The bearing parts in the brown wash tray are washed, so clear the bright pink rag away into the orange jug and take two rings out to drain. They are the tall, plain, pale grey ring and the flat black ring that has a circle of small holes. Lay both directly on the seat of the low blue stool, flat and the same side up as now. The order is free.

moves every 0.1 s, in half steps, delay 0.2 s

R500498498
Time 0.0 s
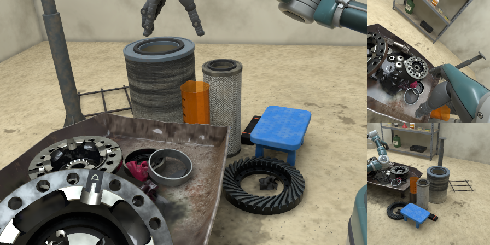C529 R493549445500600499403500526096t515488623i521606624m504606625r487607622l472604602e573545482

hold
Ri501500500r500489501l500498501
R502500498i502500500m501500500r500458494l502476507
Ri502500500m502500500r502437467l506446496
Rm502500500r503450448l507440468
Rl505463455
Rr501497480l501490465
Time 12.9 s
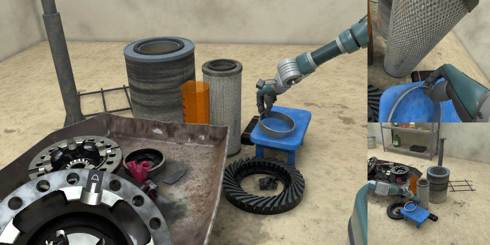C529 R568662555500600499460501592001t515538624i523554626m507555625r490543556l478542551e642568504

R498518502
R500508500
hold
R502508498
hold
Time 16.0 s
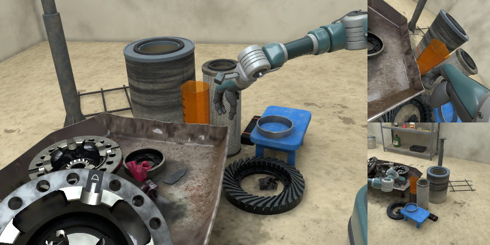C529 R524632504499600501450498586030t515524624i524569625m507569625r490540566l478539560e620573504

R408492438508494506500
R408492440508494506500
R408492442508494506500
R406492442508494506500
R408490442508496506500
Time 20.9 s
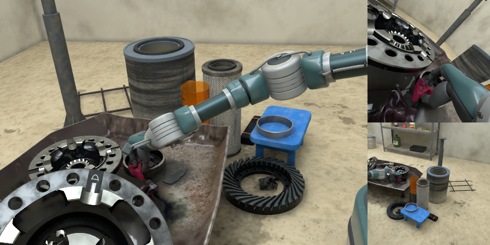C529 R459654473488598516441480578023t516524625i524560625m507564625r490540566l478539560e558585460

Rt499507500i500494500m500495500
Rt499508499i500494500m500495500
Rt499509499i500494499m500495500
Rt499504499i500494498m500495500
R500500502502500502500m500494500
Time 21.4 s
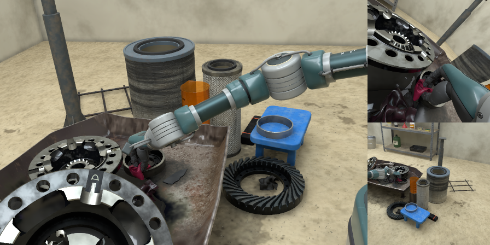C529 R459654473488598516441480578010t516529625i524552626m507556625r490540566l478539560e558585460

Rm500494500
Rt499505499i499502501m500499499
Rt501523493i497494498m499493495r500500498l501500498
Rt504539482i494485493m498486490r500500497
Rt506546473i493479488m497481487r500500497l501500497
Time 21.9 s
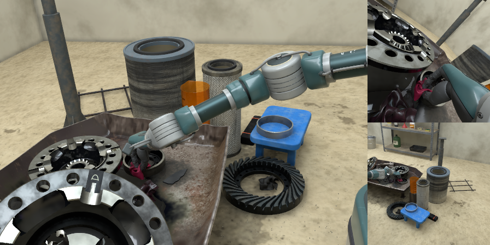C529 R459654473487598517441479578002t516531625i524547625m507548625r490540566l478539560e558585460

R500488500t506545473r500500497
R500476500m498482488r500500497l501500497
R502458500t505541477i493480489m498484490r500500497
R502446498t504534483i494484492m498487492r500500497l500501498
R504432502t502527489i496487494m499490495r500501497l500500498
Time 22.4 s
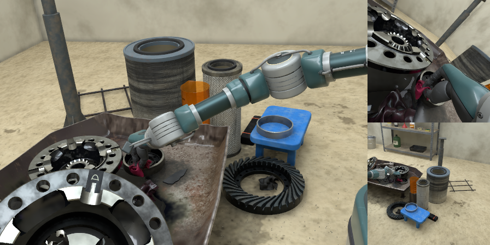C529 R459652473487598517441479578000t516537624i523547625m506546623r490540561l479539556e559584461

R506426508t501523491i496489495m499492496l500500498
R510426512r500501497l500501498
R510434512
R510442512r499501499l500501499
R510452510l500501499
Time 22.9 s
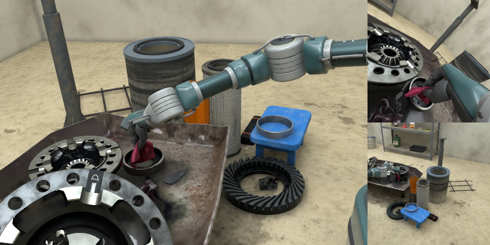C529 R460635475487598517441479578000t516536624i524548625m506546624r490541557l479540552e561576468

R506468506r499502499
R502484502l500501499
hold
hold
hold
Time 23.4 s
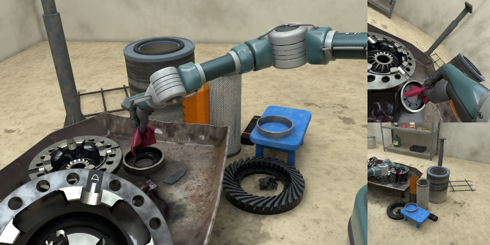C529 R462625477487598517441479578000t516536624i525547625m506546624r490543556l478541551e563570472

hold
hold
R510490512
R520480526
R530468540500498500500
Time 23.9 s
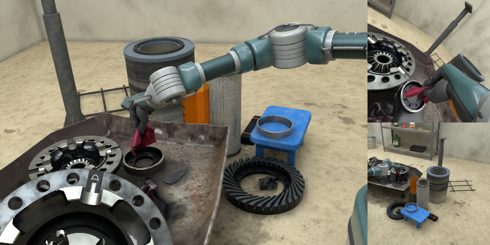C529 R462625477487598517441479578000t516536624i525547625m506546624r490543556l478542550e563570472

R536462548
R542454560
R548448566500498500500
R552444572500496500500
R554442574
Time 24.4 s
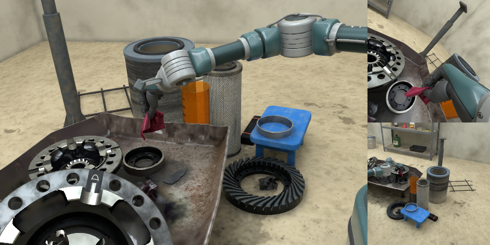C529 R469617488487598517440479577000t516536624i525547625m506546624r490543556l478542550e572566482

R554446574500498498500
R554448574500498498500
R554458576500498500500
R554468576500498500500
R552480572
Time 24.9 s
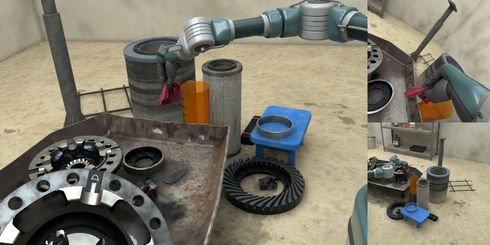C529 R483603508487598516438479576000t516536624i525547625m506546624r490543556l478542550e588560495

R548488566
R544496560
R538500552
R532502546
R528502538
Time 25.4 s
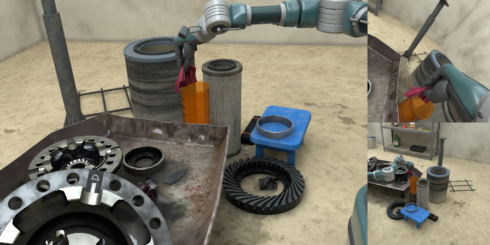C529 R496599527487598516437479575000t516536624i525547625m506546624r490543556l478542550e602559501

R524500530
R518500522
R510498512
hold
hold
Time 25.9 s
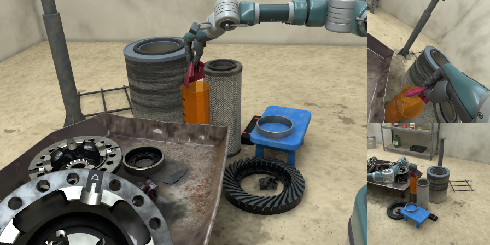C529 R503599536486598516438479575000t516536624i525547625m506546624r490543556l478542550e608559503

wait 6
R500502498
R498514496
R496530492
R496544490
R496554490
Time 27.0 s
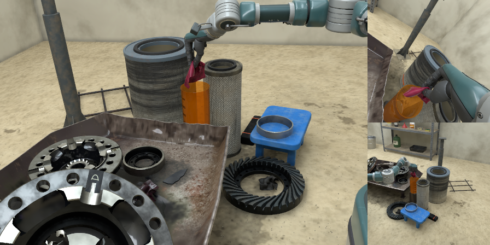C529 R503600537487598516438479575000t516536624i525547625m506546624r490543556l478542550e608560503

R498558494
R500556496
R500550498
R500542498
R500532498
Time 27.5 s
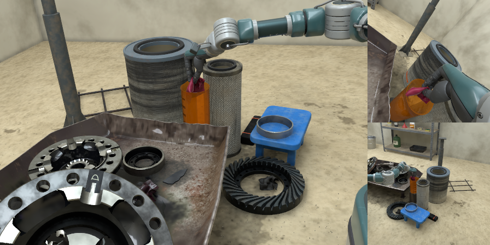C529 R502614535487598516438479575000t516536624i525547625m506546624r490543556l478542550e607564502

R500524498
R500512500
R502502500
hold
hold
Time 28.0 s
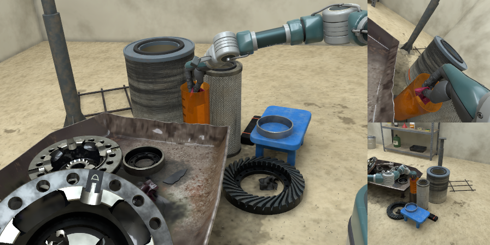C529 R502623535487598516438479575000t516536624i525547625m506546624r490543556l478542550e606567502

hold
hold
R500496498t501523491i495490496m499492496
R500492498t500515495i497498499m500500499r500499502l500499501
R502488498t499501499i500509501m500512501r500499504l501498505
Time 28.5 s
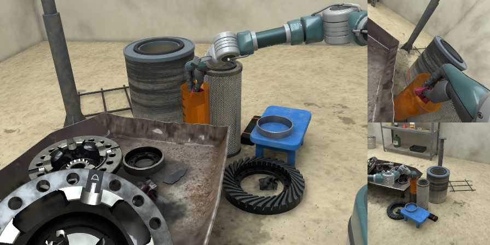C529 R502623535487598516438479575000t516536624i525547625m506546624r490543556l478542550e607567502

R504482498t499492500i500518501m500519501r500498509l501497506
R502472498t499489500i501518499m499519501r500499505l501499507
R500458496i500513500m500511501
R494446490500498500500t500496500i500505500m500503500r500500502l500500502
R490444482500494500500l500500501
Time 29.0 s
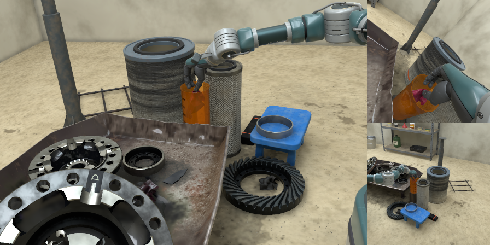C529 R502619535487598516438479575018t515530624i524562625m507564625r490541563l479539557e607566502

R478460462498482498500m500499500
R470480442496470496500r500500501
R462496426496464496500r500499501
R458504420496462496500
R458512420496462494500
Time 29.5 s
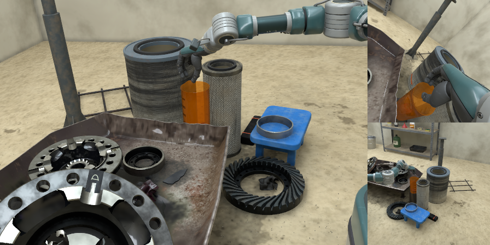C529 R498609527486598513429481567026t515526624i524567625m506567625r490541565l478539559e606563502

R458520422496462494500e466502488
R458534422496464492500e460504486
R456546418496464490500
R458558422496466490500
R462562428498468490500
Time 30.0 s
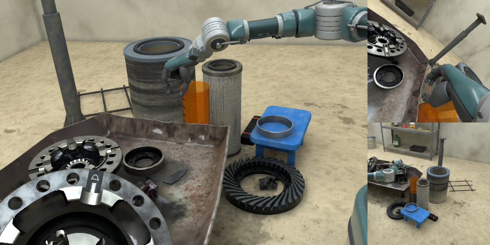C529 R487614506489599505409487540026t515526624i524567625m506567625r490540566l478539559e598563499

R468566438498472490500
R472560446498474490500
R478554458498480494500
R484552468498488496500
R490548482
